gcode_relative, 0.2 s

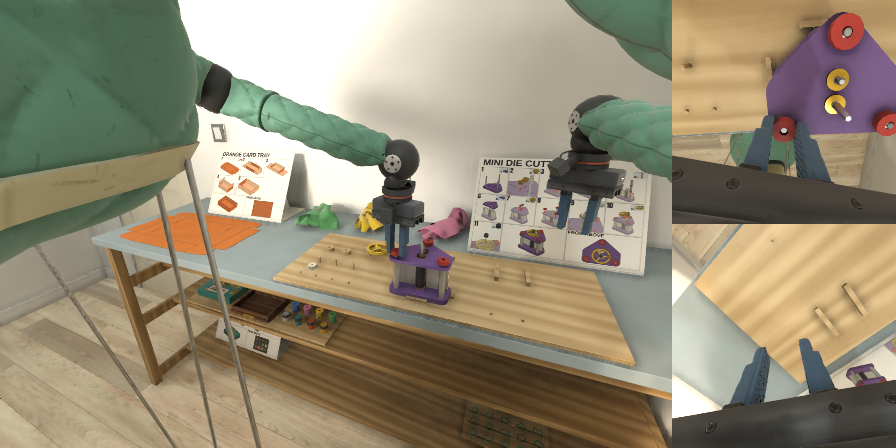R 687 -567 192, 0 0 -100, 51 86 0, 34. L 599 -217 125, -1 0 -100, -33 -94 0, 23. Base. Camera -77 -389 458, 84 41 -36, 42 -91 -5

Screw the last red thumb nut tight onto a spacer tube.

T2 G91 G1 X-0.5 Y0.3 Z-0.2 A0.0 B-0.2 C-22.9 S0.3
